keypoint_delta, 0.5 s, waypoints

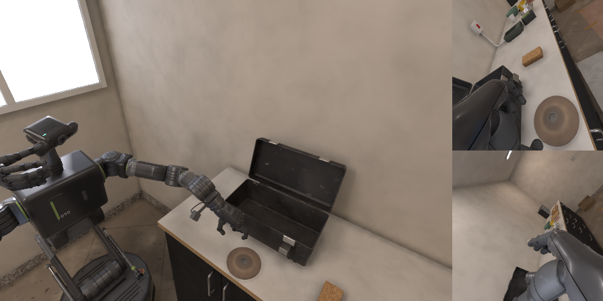R -485 366 534, 78 -11 62, 61 -6 -79, 96, tips 15 -12 123, 21 106 124, 4 106 125, -13 107 122, -28 104 102. L 36 744 585, 10 100 0, -94 9 34, 42, tips 16 -8 117, 15 -85 118, 6 -44 75, -10 -41 66, -21 -39 59. Camera 885, 1 54 84, 100 -1 0

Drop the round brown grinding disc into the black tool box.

R500500501501500500501500500 L517633500476497500484506494t500500500i500500501m500500500r500500500l500500500
